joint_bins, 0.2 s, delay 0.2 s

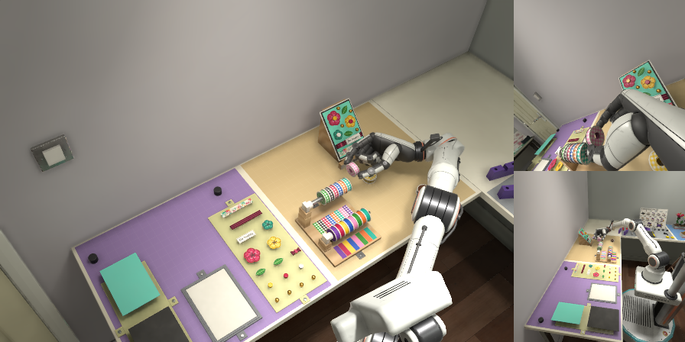R joints 50 58 60 22 132 -93, 599 -263 925, -16 95 -25, 98 19 6, 24, tips 21 34 177, 21 97 178, 9 64 89, -15 61 79, -31 59 72. Torso joints 384. Base. Camera -205 461 2147, 58 -27 -77, -43 -90 0

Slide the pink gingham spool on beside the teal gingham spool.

129 127 135 130 126 130 17 128 128 128 128 128 128 128 128 128 128 128 128 128 128 128 128 128 128 128
